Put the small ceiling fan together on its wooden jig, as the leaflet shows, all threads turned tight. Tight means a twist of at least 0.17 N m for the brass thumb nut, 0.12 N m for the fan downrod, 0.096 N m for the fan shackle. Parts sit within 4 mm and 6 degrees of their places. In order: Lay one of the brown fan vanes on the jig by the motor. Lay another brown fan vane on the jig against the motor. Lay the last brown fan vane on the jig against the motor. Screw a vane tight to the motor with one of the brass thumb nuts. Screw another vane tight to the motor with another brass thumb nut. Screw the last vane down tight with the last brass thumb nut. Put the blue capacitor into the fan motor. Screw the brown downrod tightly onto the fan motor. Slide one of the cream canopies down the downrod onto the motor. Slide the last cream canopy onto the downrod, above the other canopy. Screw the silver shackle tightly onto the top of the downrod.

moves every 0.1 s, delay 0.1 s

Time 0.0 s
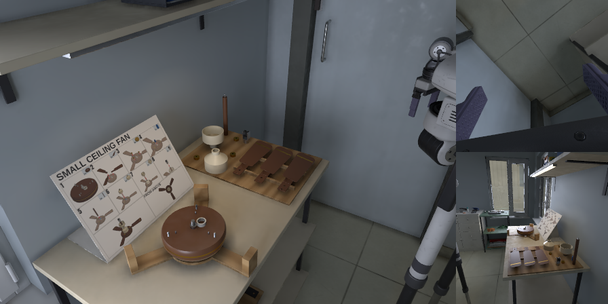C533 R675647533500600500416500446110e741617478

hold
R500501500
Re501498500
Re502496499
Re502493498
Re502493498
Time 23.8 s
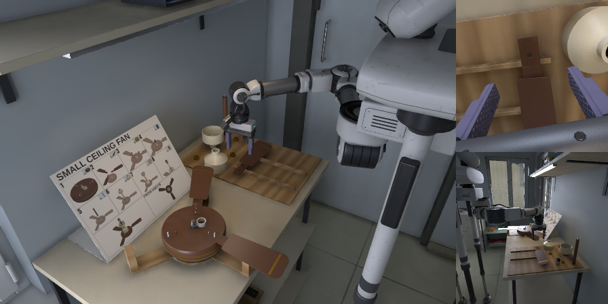C533 R508677520499600500412500547079e596612528

R513530519501506499500e512519500
R505524508500504499500e503516501
R501514502e500507500
R500505500
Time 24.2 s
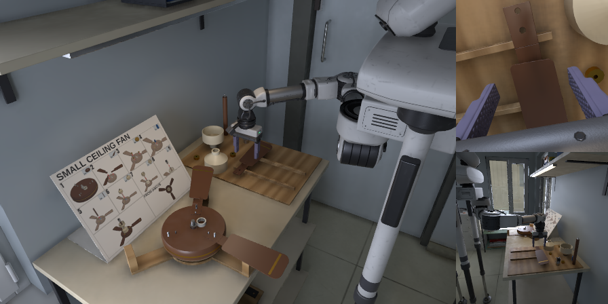C533 R513688526500600499416501554079e603618528

hold
hold
hold
hold
R503506506
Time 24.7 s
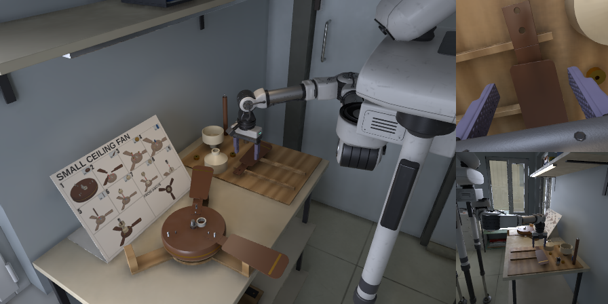C533 R513688526500600500416500554079e602618528

R507512511
R509519514
R508523513
R505522508
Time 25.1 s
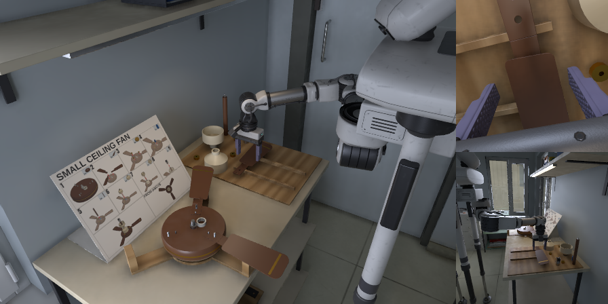C533 R516693530500600500416500554079e604620527

R502517503
R500509501
R499503500
hold
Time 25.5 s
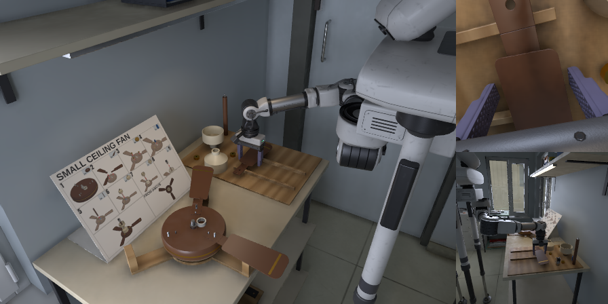C533 R517700532500600499416501554079e605624527

hold
R500500500501499500460
R500500500501499500460
R500500500500500500460
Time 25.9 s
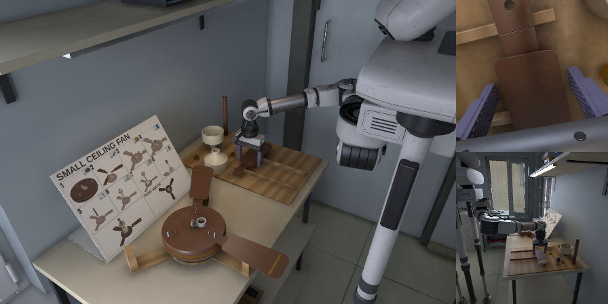C533 R517700532500600500416500554079e605624527

R500500500500500500460
R500500500500500500490
R500500500500500500490
R500500500500500500490
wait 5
R500488500
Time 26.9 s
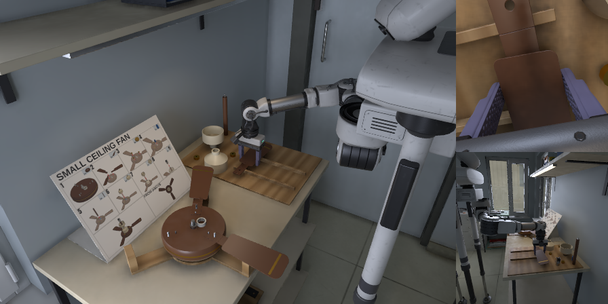C533 R517700532500600500416500554064e605624527

R500474499
R499458495500497501500
R497449489499493500500
R492448476499485500500
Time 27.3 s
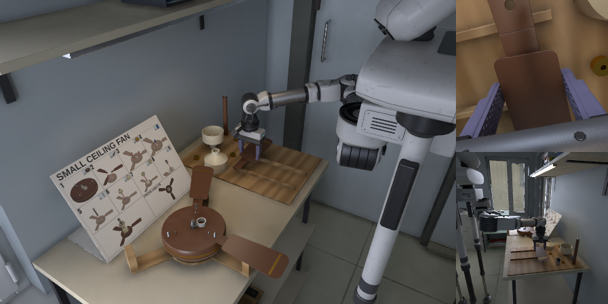C533 R517690531500600500415500552064e606619527

R487455463500476500500
R484470453500470500500
R482484448500467499500
R481495447500465499500e468501504
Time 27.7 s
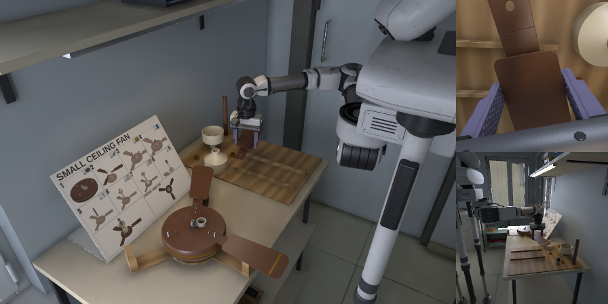C533 R512672518499600500403499524064e601609527

R481499447500465500500e466506504
R480500448499465500500e462504502
R478500449499465500500e457503500
R474501450500465500500
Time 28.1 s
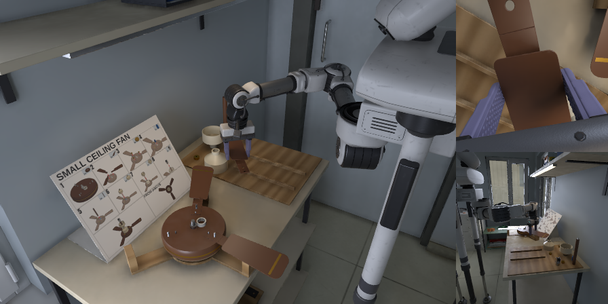C533 R502671493500600500406500467064e582610529

R471501451500466500500
R468500453500466500500
R466500455500465500500
R463500457500465500500
